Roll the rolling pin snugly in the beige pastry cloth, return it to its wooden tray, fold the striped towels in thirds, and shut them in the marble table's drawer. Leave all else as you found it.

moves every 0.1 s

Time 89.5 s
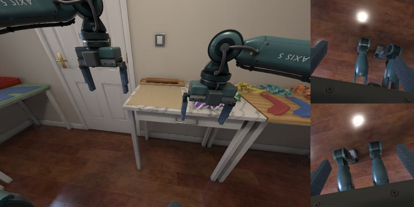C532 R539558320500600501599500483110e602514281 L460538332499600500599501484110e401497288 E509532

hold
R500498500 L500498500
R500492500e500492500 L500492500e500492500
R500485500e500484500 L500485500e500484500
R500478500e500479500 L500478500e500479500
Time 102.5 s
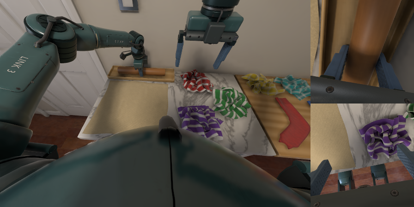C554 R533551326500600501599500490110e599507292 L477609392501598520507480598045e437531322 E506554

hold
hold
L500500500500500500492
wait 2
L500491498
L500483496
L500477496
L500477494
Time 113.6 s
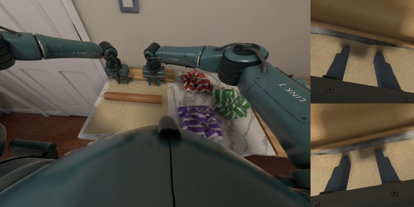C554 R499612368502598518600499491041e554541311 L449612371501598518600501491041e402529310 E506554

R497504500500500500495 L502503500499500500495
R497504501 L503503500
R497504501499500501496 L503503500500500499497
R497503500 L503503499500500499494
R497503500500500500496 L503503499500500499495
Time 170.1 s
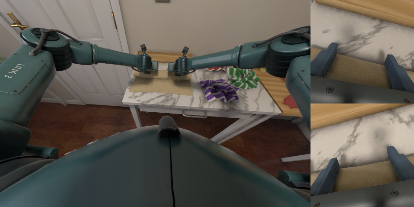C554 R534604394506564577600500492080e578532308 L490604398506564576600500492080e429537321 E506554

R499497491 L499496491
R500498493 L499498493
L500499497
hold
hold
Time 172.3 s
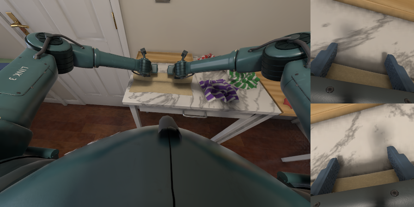C554 R533609394506564577600501492080e577535308 L490609398506564576600500492080e429539321 E506554

hold
hold
hold
R500501500
R500502499
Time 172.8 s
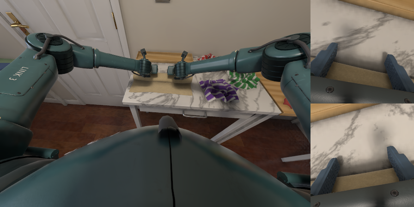C554 R533609394506564577600501492080e577535308 L490609397506564576600500491080e429539321 E506554

R500502498
R500502498
hold
hold
hold
R499501496 L499499497
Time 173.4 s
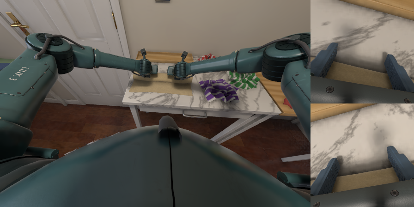C554 R533609393506564577600501492080e577535308 L490609397506564576600500491080e429539321 E506554

R499500493 L499497493
R499499491 L499496492
R500497491500501499500 L500496492
R500496491 L499497492e498493500
R499497492 L499497491e498494500
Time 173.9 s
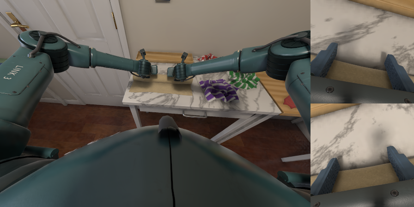C554 R533608389507564576600500491080e579533307 L489608393506564576600500492080e427537321 E506554

R500497492 L499497491
R499497492 L499497492
R499497491 L499497492
R500497492 L500498491
R500497492 L499498492
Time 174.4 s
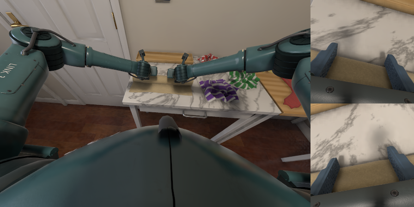C554 R532607385507564577600500491080e581532307 L489606389507564576600500492080e425536320 E506554

R499497492 L499497492
R499497491 L499497492
R499497491 L500497492
R500497492 L500497492
R500497492 L499496492
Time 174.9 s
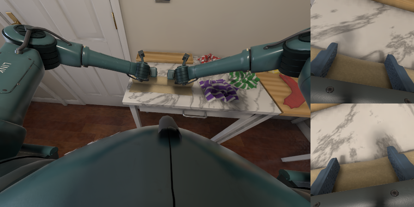C554 R532605380507564577600500491080e583530306 L489605384507564576600500492080e423535319 E506554

R500497492 L499497491
R499498491 L499497491
R499498491 L499497491
R499497492 L499497492
R499497492 L499497492
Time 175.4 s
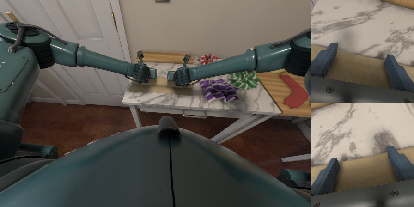C554 R532604375507564577600500491080e585528305 L488603380507564576600500492080e420533319 E506554

R500498492 L500498493
R500498495 L500498495
hold
hold
hold
R500498502 L500498502
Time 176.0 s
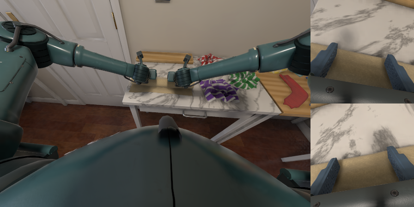C554 R532603373507564577600500491080e586528305 L488602378506564576600500492080e420533319 E506554

R500496504 L500497504
R500495505 L500495504
R500496505 L500496504
R500501508 L501502508
R500507511 L501509512
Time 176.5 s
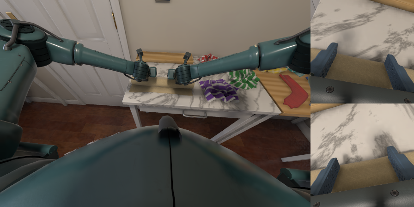C554 R532601376507564577600500491080e585527305 L488601380506564576600500492080e420532319 E506554

R501512512 L501512513
R501512513 L501512513
R500511513 L501512513
R500511512 L500511512
R500508505 L500509506
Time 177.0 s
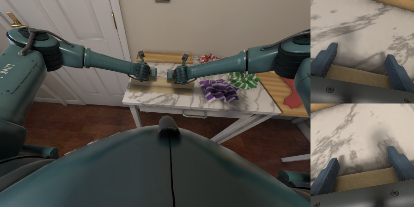C554 R532607383507564576600500491080e582532307 L488607387506564576600500492080e424536320 E506554

R500506499 L500506499
R500503497 L500503497
hold
hold
hold
R500501499 L500501499
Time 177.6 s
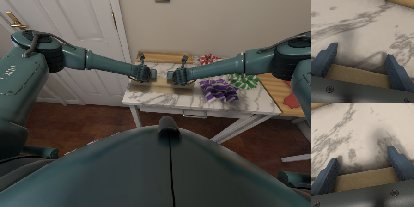C554 R532609382507564577600500491080e582533307 L488609387506564576600500492080e424538320 E506554

R500502499 L500502498
R500502499
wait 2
R500501499 L500501499
R500502498 L500502499
L500502499
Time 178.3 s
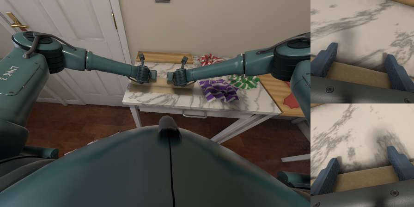C554 R532610382507564577600500491080e582534307 L488610386507564576600500491080e424538320 E506554

hold
hold
L500501499
L500502498
hold
hold
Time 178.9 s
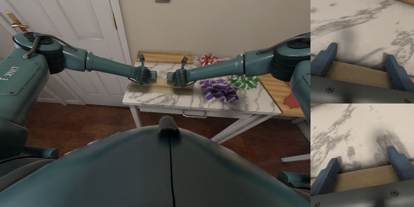C554 R532610382507564576600500491080e582534307 L488610385506564576600500491080e424538320 E506554

hold
R499499496 L500500496
R499498493 L499499493
R499497491 L499498491
R499497491 L499498491
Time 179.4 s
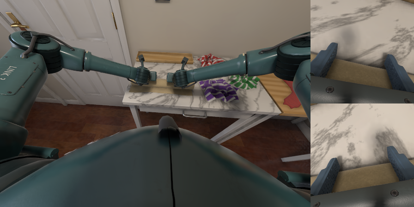C554 R532609379507564576600500491080e583533306 L488609383506564576600500491080e423538320 E506554

R500497491 L499498491
R500498491 L499498491
R500498492 L499498491
R499497492 L499497491
R499497492 L499497491
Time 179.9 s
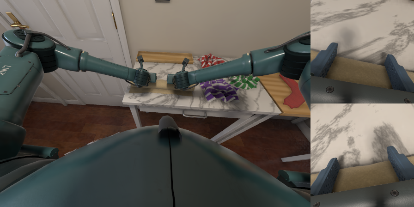C554 R531607374507564576600500491080e584531306 L488608378506564576600500491080e421537319 E506554

R499497491e501493499 L499497491
R500497491e501494499 L499497492
R500497491 L499497492
R499498492 L499498491500500500500
R499497492 L499498491
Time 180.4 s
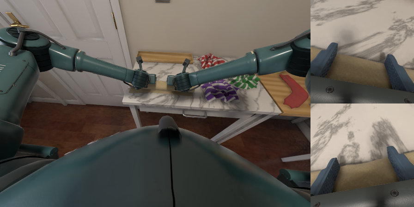C554 R531605370507564577600500491080e585529305 L487606373506564576600500491080e419536318 E506554

R499497491 L499497492
R500497491 L499497492e498496499
R500497491 L499497492e499495500
R499498492 L499497491
R499498492 L499497491
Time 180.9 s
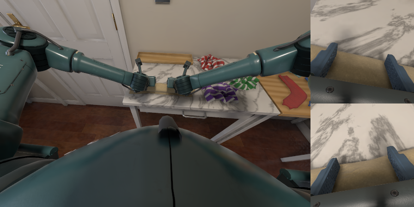C554 R530605365507564577600500491080e587528305 L487605369507564576600500491080e418535318 E506554

R499499492 L499499492
R500498494
L500500499
L500500500
hold
R500500501
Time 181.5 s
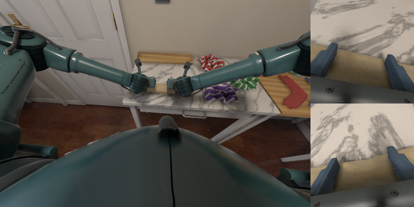C554 R530604363507564577600500491080e587528304 L487605367506564576600500491080e417535318 E506554

R500498503 L500497502
R500495505 L501494505
R500492506 L501492507
R501491506 L501492506
R501486503 L500486502
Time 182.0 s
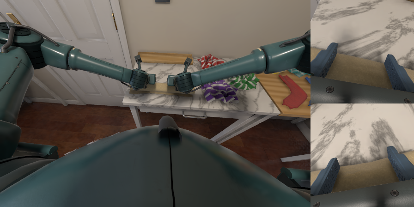C554 R531601365507564577600500491080e587526304 L487601369507564576600500491080e417533318 E506554

R500480499 L500480499
R499476497 L500476497
R501477496499500500496 L500478497499500500500
R508482491495500500500 L500485497495496497500
R516486486492500500494 L501492495491491495500
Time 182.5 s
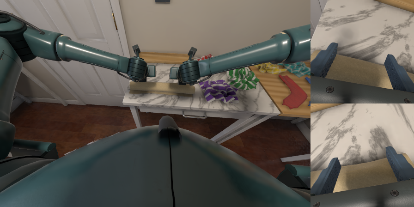C554 R533590362507567574600500491074e591519301 L487591368505568573600497496080e415527316 E506554

R520488483491500501500 L502496494488489494500
R520489483490500501496 L503497494487489493497
R520488483490500501500 L503497495488489493500
R520488483490501501497 L503497495488489493500
R520488483490501501500 L503497495488489493500
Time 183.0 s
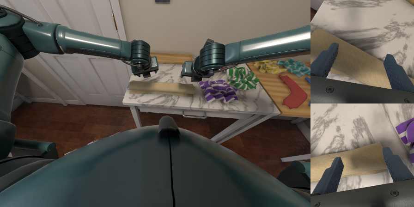C554 R543584353506579560600500490067e602511291 L488590365501582557597486518077e417526317 E506554

R520488483490500500497 L503497495488489493500
R519488483490500500500 L503497494488489493500
R520488483490501501496 L503496494487489493500
R520488482490501501500 L503496494487489493500
R519489483490500501500 L504496494488489494497
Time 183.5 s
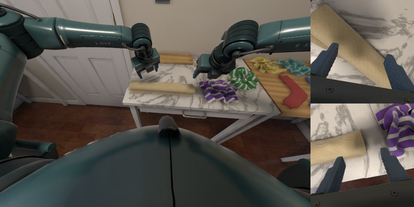C554 R554577344505589545599500490060e611508281 L490588362503593538589481541077e418526317 E506554

R515490485491500501500 L506499496491487495500
R512492487492500501500 L508501498493485497500
R511493488492500500500 L509502498494484498500
R511494489492500500497 L510502498494484498500
R511493489493500500500 L510502498494484497500
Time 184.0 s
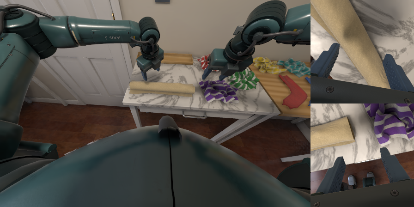C554 R560573337503595531599500490057e616508274 L494588360499597526573483567074e424527319 E506554

R511493489493500501496 L510502499495484498500
R510493489492500501500 L509502498495484498500
R511493488492500501500 L510502498494484498500
R510493488493500500500 L510502498494484497500
R511493489493501500497 L510501498494484498497
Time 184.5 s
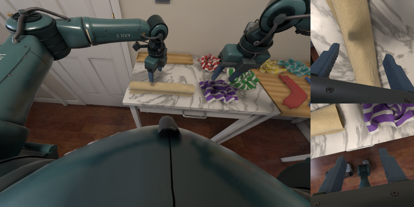C554 R566569331502598519599500490052e619508270 L500589359498599515549488586072e432529321 E506554

R510493489492500501500e501499492 L510502498494484498500
R510493488492500501500 L511502499494483498500e514504501
R511493488493500500500 L511502498494483498500e514501501
R511492488493500500500 L511500498495484497500
R511493488492500501500 L510502498495484497500
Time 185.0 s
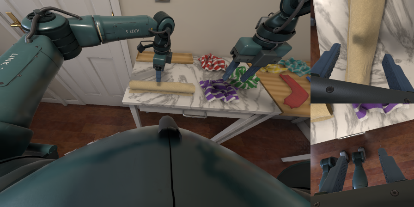C554 R572564324500600505599500490052e621507266 L505588358499600504520496598071e439529322 E506554

R509493490493500501497 L510502499495485498500
R506496494496500500500 L506501499496491499500
hold
R500500499
hold
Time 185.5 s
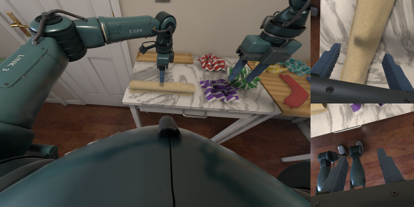C554 R574563322500600500599500490049e622507264 L507589358500600500509500600071e442530322 E506554

hold
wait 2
L499500500 B501499500
L497500499 B501497500
L495500499 B502495500
L494500498 B502494500
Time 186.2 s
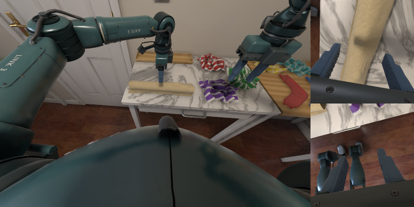C554 R574563322500600500599500490049e621507264 L506589357500600500509500600071e440530322 E506554

L493500498500499500500 B503493500
L491500497 B504492500
L489500497 B505490500
L488500497 B505489500
L488500496 B505488500
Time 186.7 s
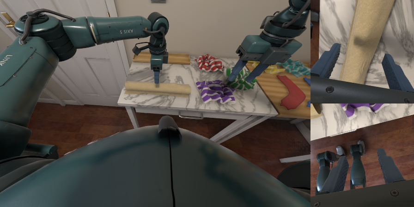C554 R574563322500600500599500490049e621507264 L500589356500600500508500600071e434530321 E506554

L487500496 B505487499
L486500495 B506486499
L485500495 B506486500
L484500495 B507486500
L483500495 B507485500
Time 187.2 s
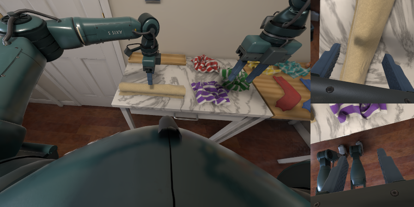C554 R574563322500600500599500490049e622507264 L493589353500600500508500600071e426530320 E506554

L484500495 B507484500
L484500495 B506484500
L484500495 B506485500
L483500495 B507485500
L484500495 B507485500
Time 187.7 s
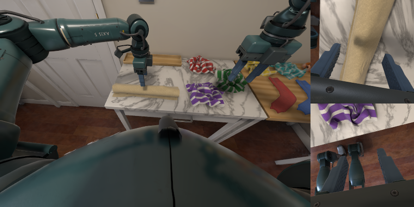C554 R574563322500600500599500490049e622507265 L485589351500600500508500600071e418530318 E506554

L485500495 B507485499
L485500495 B506486499
L485500496 B506487500
L487500496 B505487500
L488500497 B505488500
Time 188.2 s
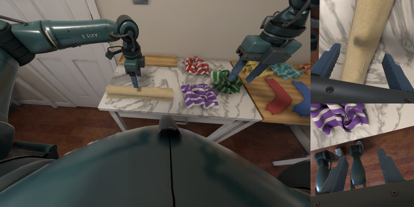C554 R574563322500600500599500490049e621507264 L477589348500600500508500600071e409530314 E506554

L490500497 B504489500
L490500497 B504491500
L491500497 B504492500
L493500498 B503494500
L495500499 B502495500
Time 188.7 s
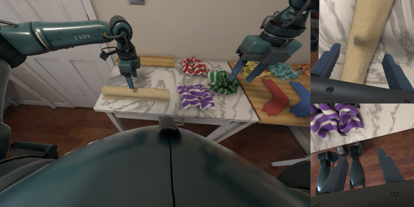C555 R574563322500600500599500490049e621507264 L472589347500600500508500600071e405530312 E506554

R500500500 L496500499 B501496500
L497500499
L499500499 B501499500
L500500498
L500500497 B503500500
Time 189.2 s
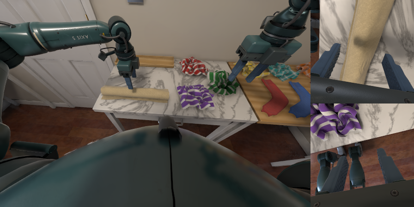C554 R574563322500600500599500490049e622507264 L471589346500600500508500600071e405530312 E506554

L500500496 B504500500
L499500494 B506500500
L499500493 B508500500
L499500491 B509500500
L499500490 B510500500
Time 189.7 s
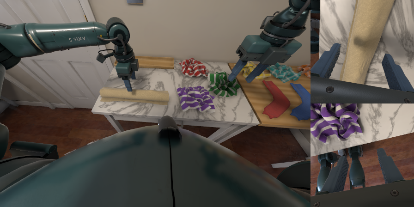C554 R574563322500600500599500490049e622507264 L471589342500600500508500600071e403530310 E506554

L499500488e496496497 B512500499
L499500487 B513500499
L499500486 B514500500
L499500485500500500500 B515500500
L498500484 B516500500
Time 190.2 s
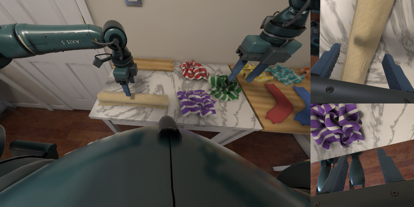C554 R574563322500600500599500490049e622507264 L470589335500600500508500600071e400529308 E506554

L498501484 B516500500
L498500483 B516500500
L498500483 B516500500
L498500483 B517500500
L499500483 B517500500
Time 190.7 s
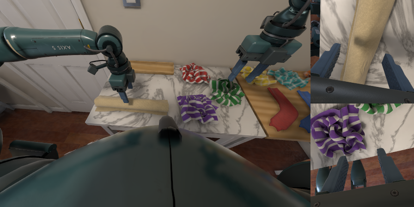C554 R574563322500600500599500490049e622507264 L469589326500600500508500600071e397529306 E506554

L499500483 B517500499
L498500484 B516500499
L498500485 B516500500
L498500485 B515500500
L499500486 B514500500
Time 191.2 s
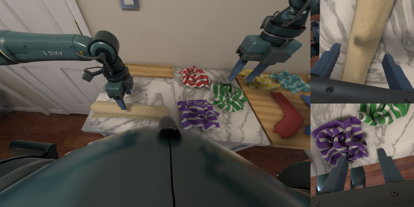C555 R574563322500600500599500490049e622507264 L468589317500600500508500600071e394529304 E506554

L499500487 B513500500
L499500488 B512500500
L499500489 B510500500
L499500491 B509500500
L499500492e498496498 B508500500
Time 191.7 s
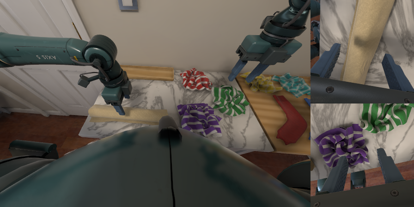C554 R574563322500600500599500490049e622507264 L468589312500600500508500600071e393529303 E506554

L499500494 B506500500
L500500496 B504500500
L499500497 B503500500
hold
L500500500
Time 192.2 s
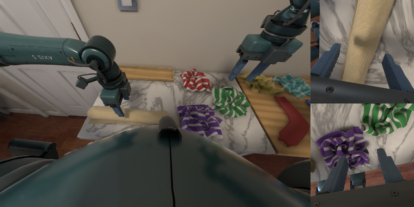C555 R574562322500600500599500490049e622507264 L468588310500600500508500600071e393528303 E506554

hold
hold
hold
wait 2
R500501500e501497501 L500501500e500498501
Re501493501 Le500495501
